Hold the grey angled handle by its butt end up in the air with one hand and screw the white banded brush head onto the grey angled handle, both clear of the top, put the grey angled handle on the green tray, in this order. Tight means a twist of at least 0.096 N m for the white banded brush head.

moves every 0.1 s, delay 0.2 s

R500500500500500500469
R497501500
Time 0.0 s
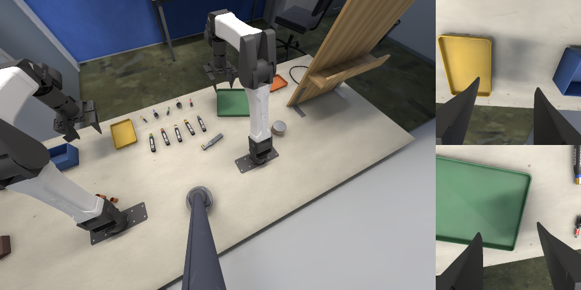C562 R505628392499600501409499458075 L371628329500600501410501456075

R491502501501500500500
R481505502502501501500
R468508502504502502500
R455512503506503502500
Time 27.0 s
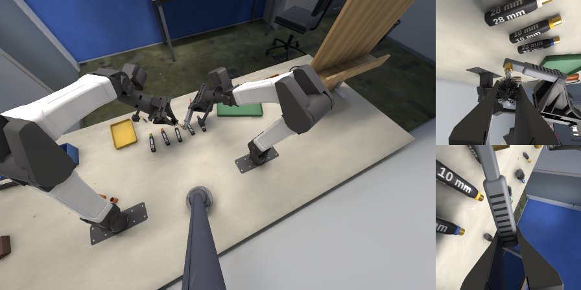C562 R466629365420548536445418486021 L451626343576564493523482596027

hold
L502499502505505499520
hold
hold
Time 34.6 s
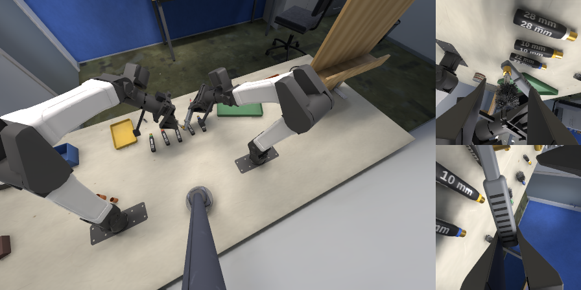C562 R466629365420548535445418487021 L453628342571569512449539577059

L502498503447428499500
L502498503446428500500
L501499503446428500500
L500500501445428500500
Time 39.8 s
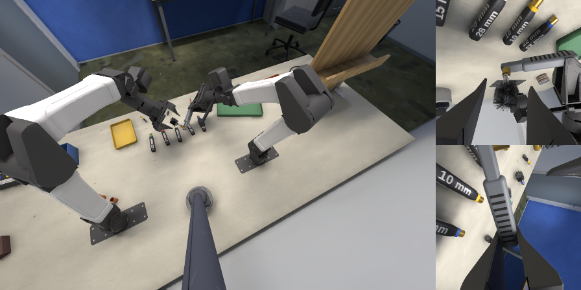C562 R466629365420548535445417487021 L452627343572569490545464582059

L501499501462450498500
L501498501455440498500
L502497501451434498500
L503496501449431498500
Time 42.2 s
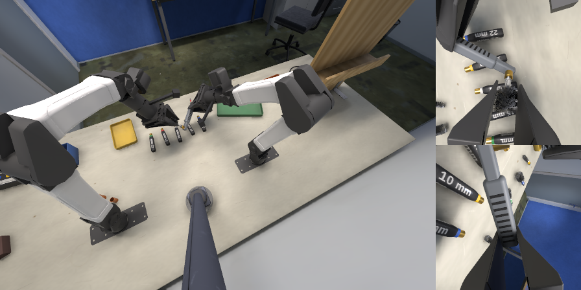C562 R466629365420548535445417487021 L454626344546589499515491402028

L498502498498499501500
L499501498505508501500
L499501498514520501500
L499501497527536502500
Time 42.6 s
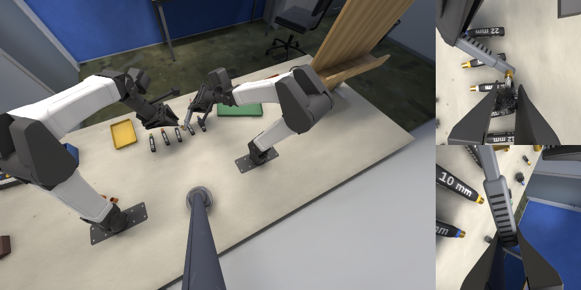C562 R466629365420548535445417487021 L454626344546589498519488403028

L498502497538550502500
L498502497547560503500
L497503499552566503500
L496503500555568503500
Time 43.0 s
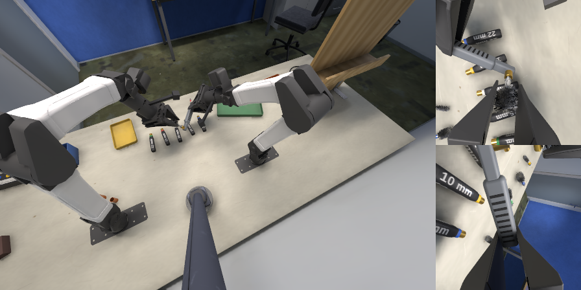C562 R466629365420548535445418487021 L454626343547588503493508401028

L495503501556570503500
L495503502557570503500
L496502503558571503500
L496502505558570502500
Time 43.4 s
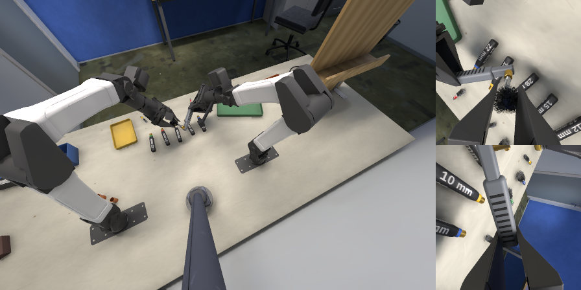C562 R466629365420548536445418488021 L454626341552584514442547434028

L497502506559570502500
L498502507559571501500
L499501507559571501500
L499500508559571500500
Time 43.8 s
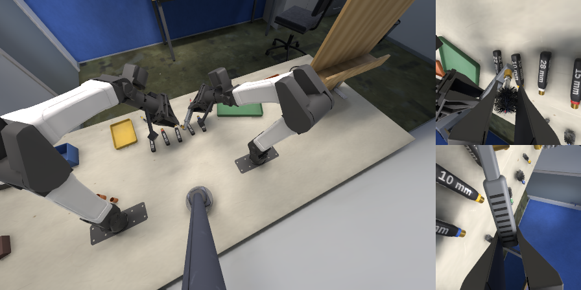C562 R466629365420548536445417488021 L453627341561577518421562505028

L500498509559571499500
L501497509559571499500
L502497509559572499500
L504497508558572498500
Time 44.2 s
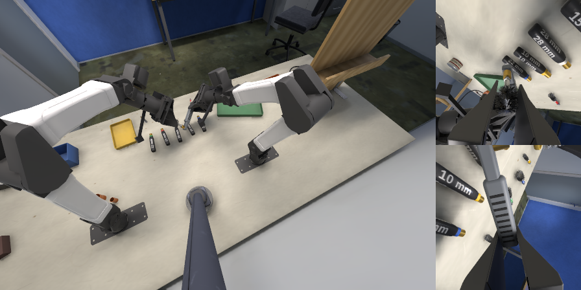C562 R466629365419547535446417487021 L452628341571570510453536580028

L505497508557572497500
L506496507552566497500
L506496505545558497500
L506496503533543496500
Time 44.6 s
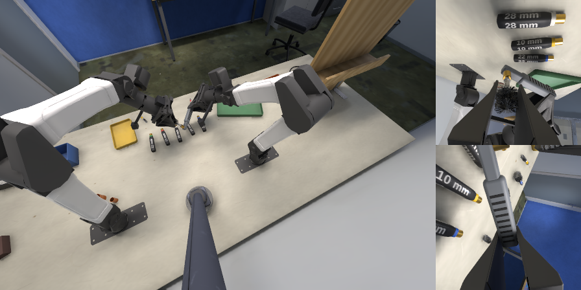C562 R466629365419547535446417486021 L451628342573569499504497600028

L506496501
hold
hold
L505496500504505497519
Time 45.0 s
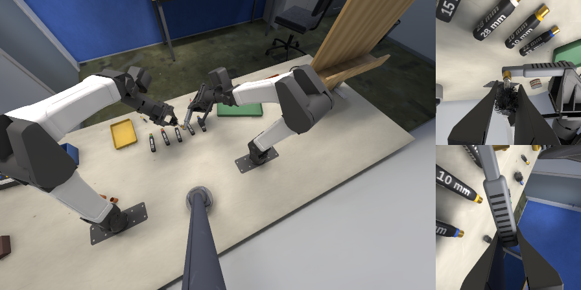C562 R466629365419547535446417487021 L451628344571570491542468585028

hold
hold
hold
L503498500499499499512
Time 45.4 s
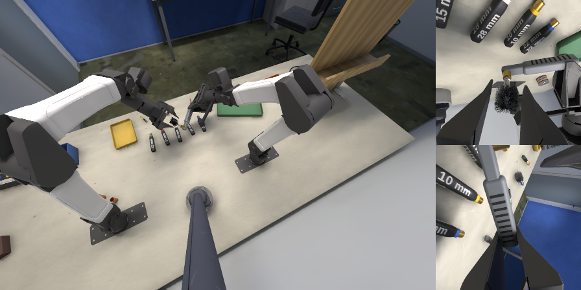C562 R466629365419548535445417487021 L452628343571569490545465582047

L502498500493490499500
L502498500484479498500
L502498500472463498500
L502498501462450498500
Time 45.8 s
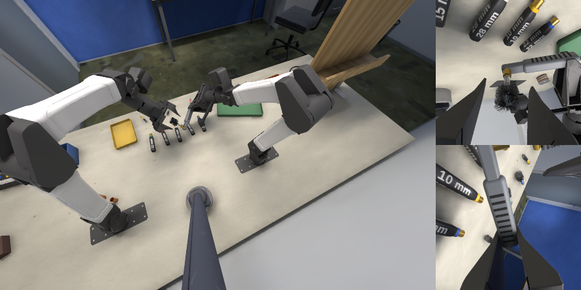C562 R466629365419548535445417487021 L452628343572569491543466583059

L502498501455440498500
L502497501451434498500
L502497501449431498500
L502497502448430498500
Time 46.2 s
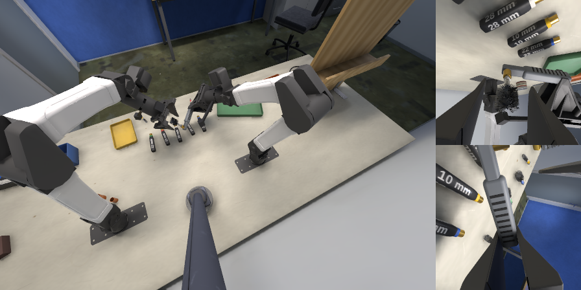C562 R466629365420548535445417487021 L452628343574567499505495600059

L502497503447429499500
L503496503447429499500
L502496503447429499500
L502497503447428499500
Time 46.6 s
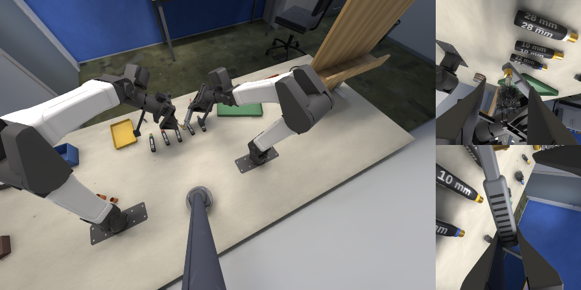C562 R466629365420548535445417487021 L453628342572569512449539577059

L501498503447428499500
L501499503446428500500
L501500502446428500500
L502500500445429500500
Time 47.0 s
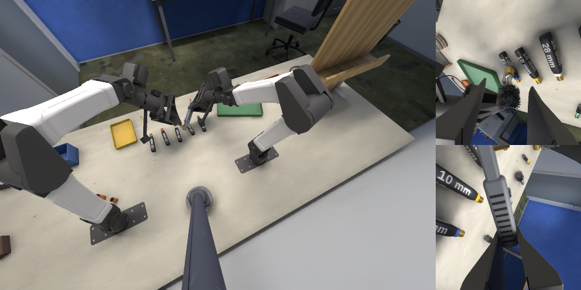C562 R466629365420548535445417487021 L453627342562576520422561510059

L501500499444429500500
L501500500444428499500
L500501500444428499500
L499502500445429500488
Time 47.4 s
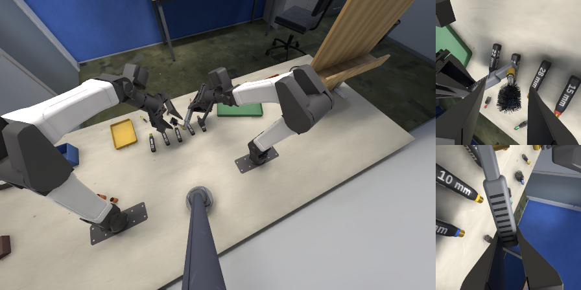C562 R466629365420548535445417487021 L454626343551584516440549437059

L499502501449435500500
L498502501455444500473
L497502500467459501500
hold
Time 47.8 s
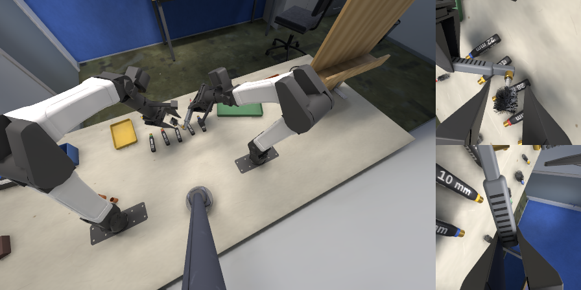C562 R466629365420548535445417487021 L454626343546588505491510401036

L498502498487485501495
L498502497493494501500
L499502498503506501500
L498502497513519501500
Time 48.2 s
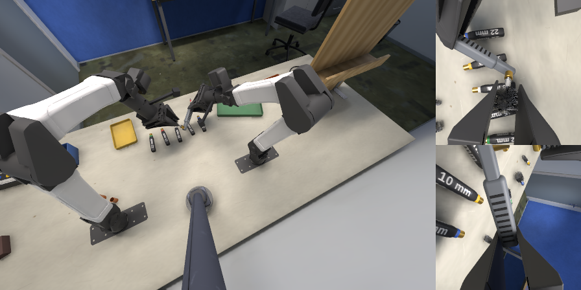C562 R466629365419548535445417487021 L454626344546589499518489402028

L498502497526535502500
L498503497537549502500
L497502497546559503500
L497502498552565503500
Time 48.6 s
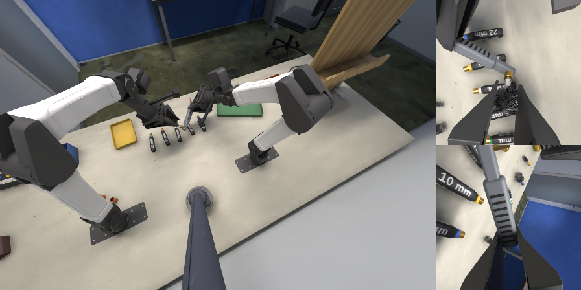C562 R466629365420548535445417487021 L454626343546589501504499400028

L496502500555568503500
L496502501556570503500
L496502503557570503500
L496502504558570503500
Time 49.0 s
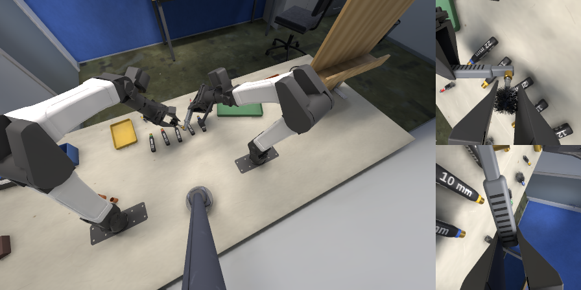C562 R466629365420548535445418487021 L454626342550586512453538421027

L496502506559570502500
L497501507559571501500
L498501508559571501500
L499500508559571501500
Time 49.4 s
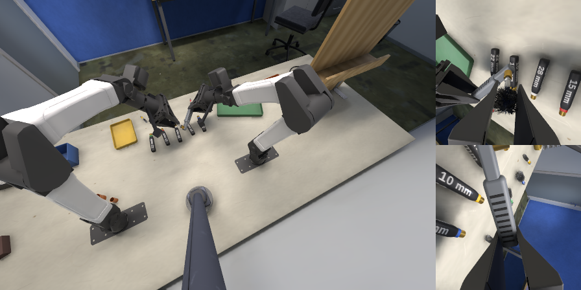C562 R466629365420548536445417488021 L453627341560578518421562496027

L500500508559571500500
L500499508559571499500
L501497508559572499500
L502496508559572498500
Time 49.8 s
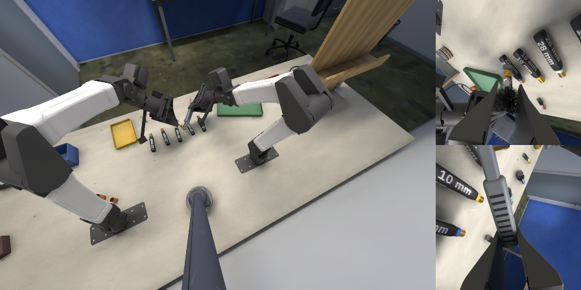C562 R466629365420548536445417487021 L452628341568572514436549560028

L503495508559572498500
L504496507557572497500
L506496506552566497500
L506496505545558497500
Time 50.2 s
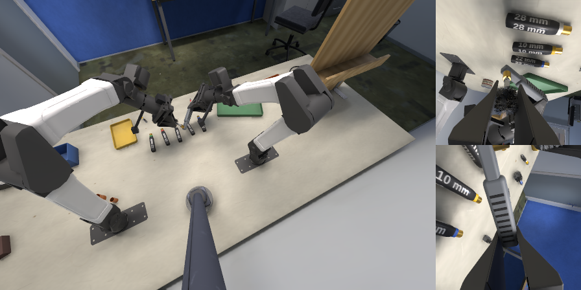C562 R466628365419547535446417486021 L451628342573568503489508599027

L507496503533542497500
L506496501521528497500
hold
L505497500507509497500
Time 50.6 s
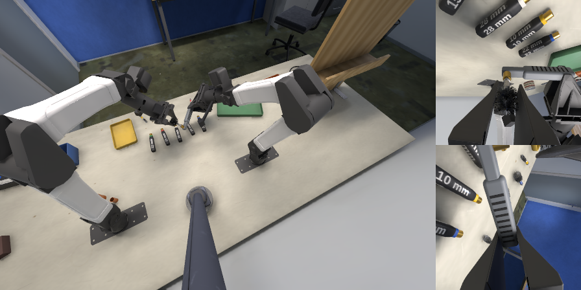C562 R466629365419547535446417487021 L452628343572569492537471588027

L505497500
hold
L505497501502502497519
hold
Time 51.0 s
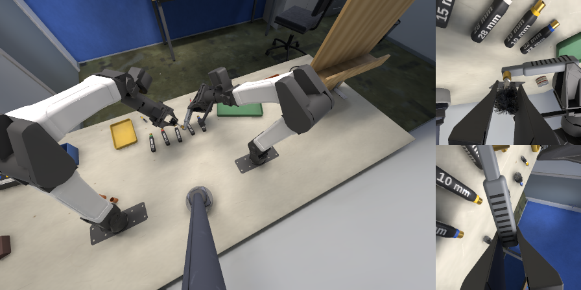C562 R466629365419547535446417487021 L452628343571570491545466583027

hold
hold
L503498501500499498512
L503498500493491499500
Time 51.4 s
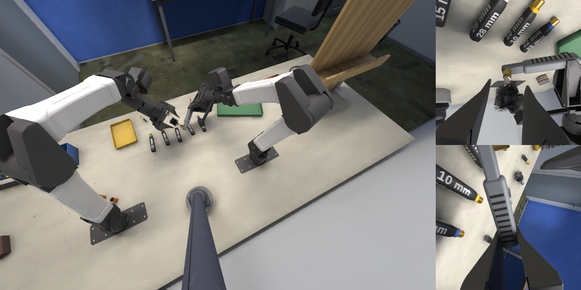C562 R466629365419548535445417487021 L452628343572569491545465582046

L503499500484479498500
L502499500472463498500
L502499500462450498500
L502497500455440498500
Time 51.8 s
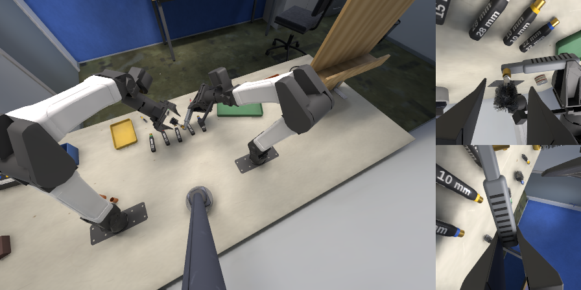C562 R466629365419548535445417487021 L453628343572568492539470587058

L502496501451435498500
L502496501449432498500
L502498502448430499500
L503498502447429499500
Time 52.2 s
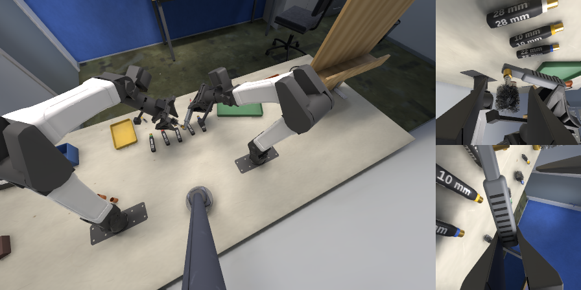C562 R466629365419548535445417487021 L453628342575566502491507599058

L503497503447429499500
L502497504447428499500
L502497504447428499500
L502498503447428499500
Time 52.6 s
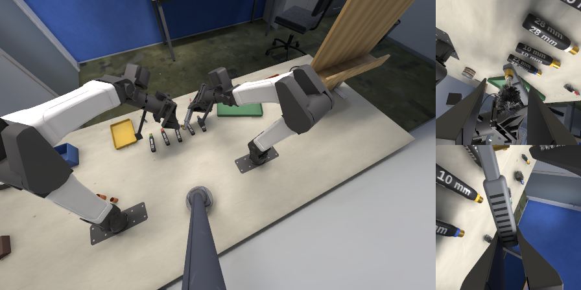C562 R466629365419548535445417487021 L453628342569570514439548563058

L502498503446428500500
L501499502446428500500
L500500501444428500500
L500500501444428500500
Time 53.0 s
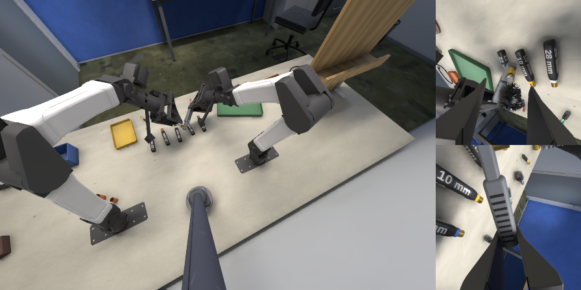C562 R466629365419548535445417487021 L454627343559578520422562491058

L499501501444428499500
L499501501444429500500
L498501500445430500488
L498502500449436500500
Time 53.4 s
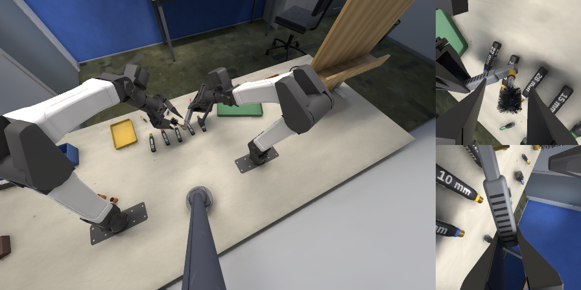C562 R466629365419548535445417487021 L454626343549586514451541423058

L498502499455444500479
L498503499467459501500
L498502499478473501500
L498502498487484501496
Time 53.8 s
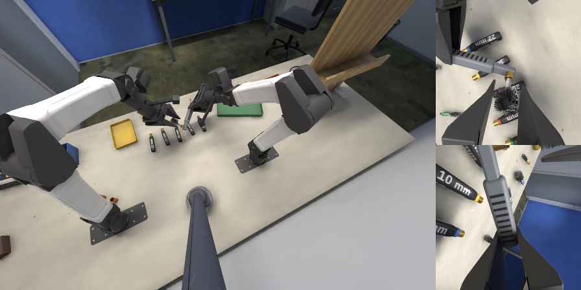C562 R466629365419548535445417487021 L454626344546589502503501400028

hold
hold
L499502498498499501500
L499502497505509501500
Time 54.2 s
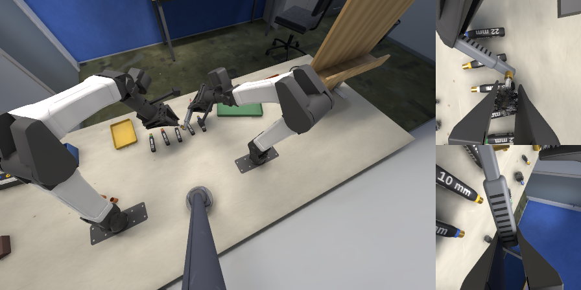C562 R466629365420548535445417487021 L454626344546589498519489402027

L499502496514520501500
L498502496527536501500
L498502496538550502500
L497501496546560503500
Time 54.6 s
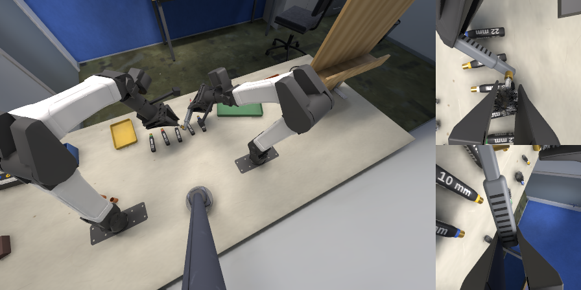C562 R466629365420548535445417487021 L454626344546589499513493401027

L497502497551566503500
L496502498554569503500
L496502500556570503500
L496502501557570503500
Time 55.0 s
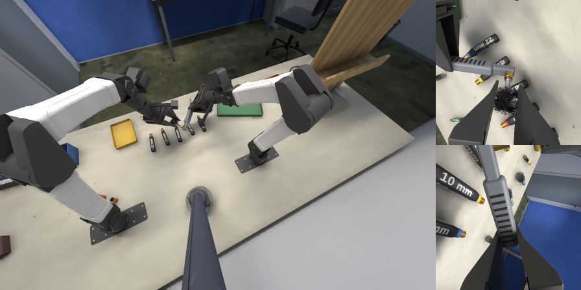C562 R466629365420548535445418488021 L455626342548587509465529411027

L497502503558570502500
L497502505558570502500
L497502507559571501500
L497501508559571501500
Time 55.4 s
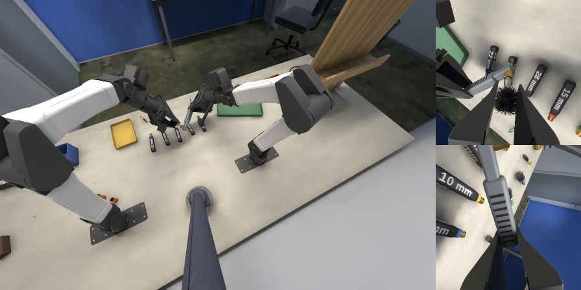C562 R466629365420548535445417488021 L454627341556581517426558467027

L498500508559571500500
L499499508560571500500
L500498509560571499500
L502497509560572499500
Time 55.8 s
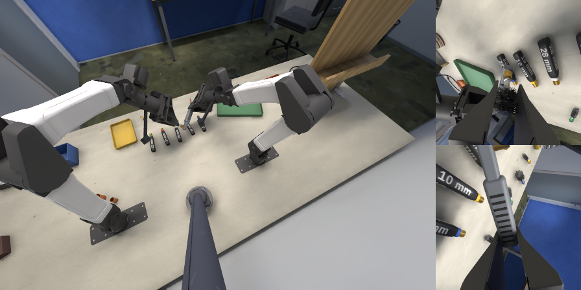C562 R466629365420548536445417488021 L453628341566573515429556543027

L503496509559572499500
L504496508559572498500
L505496508557572497500
L506496506552566497500
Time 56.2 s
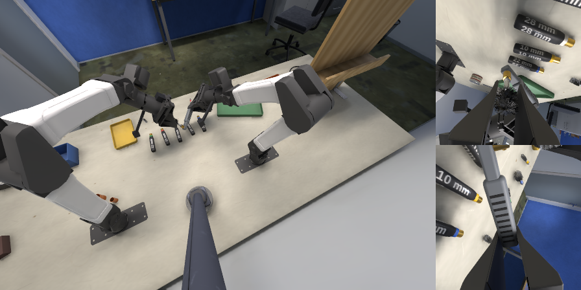C562 R466628365419547535446417487021 L452629342572569506473520594027

L507495505545558497500
L507495503533542496500
L507495501521528496500
hold
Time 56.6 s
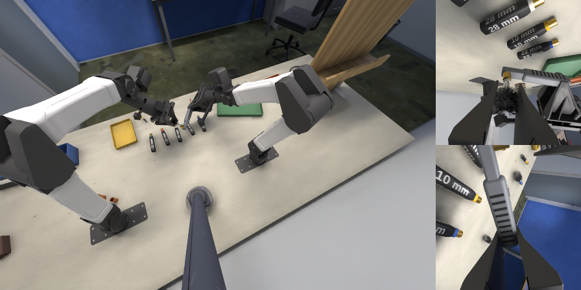C562 R466628365419547535446417487021 L452629343572570494530477593027

hold
L506496501504505497519
hold
hold
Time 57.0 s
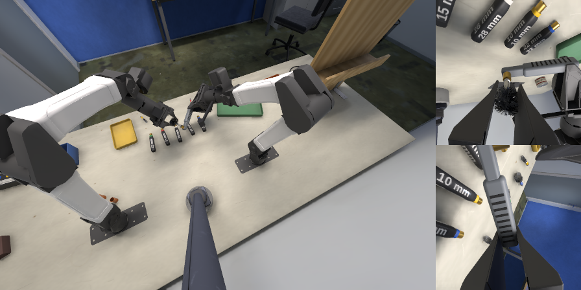C562 R466629365419547535446417487021 L452628343571570491544466583028

L503498501
L502498501500499498512
L502498500493491498500
L502499500484479498500
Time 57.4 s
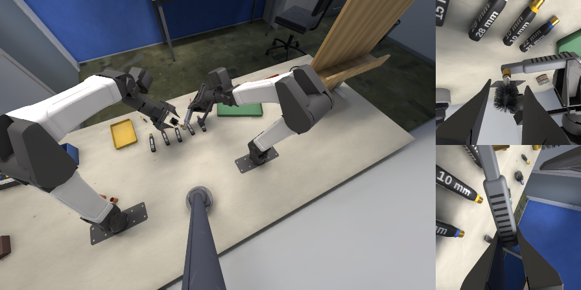C562 R466629365419548535446417487021 L453628343572569491545465582056

L502499499472463498500
L501498499462450498500
L502498500455440498500
L503497501451434498500
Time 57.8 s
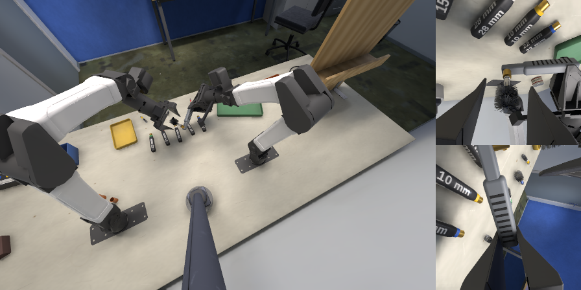C562 R466629365419548535446417487021 L453628343573568494530476592058

L503497501449432498500
L502497502448430498500
L502496503447429499500
L502496503447429499500
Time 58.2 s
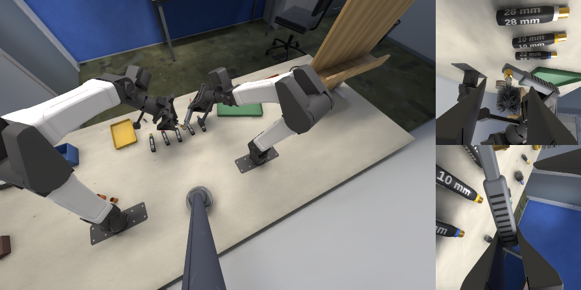C562 R466629365419548535446417487021 L453628342574567506476518595058

L502496504447429499500
L502497503447428499500
L502498503447428499500
L502499503446428500500
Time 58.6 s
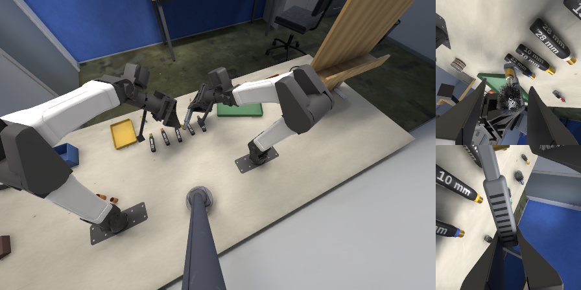C562 R466629365419548535446417487021 L453627342567572517430554547058

L501499503446428500500
L501500502445429500500
L500500501444429500500
L499501500444429500500
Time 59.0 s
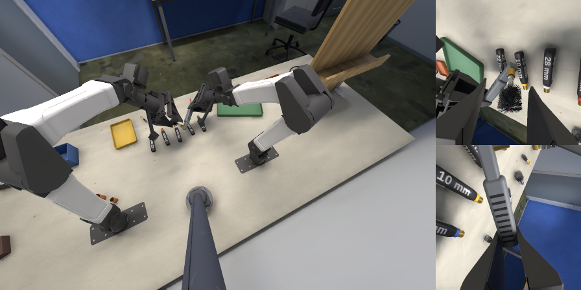C562 R466629365419548535446417487021 L454626343555581519428558462058

L499501500444429500500
L498502499445430500488
L498502499449435500500
L497502499456444500469
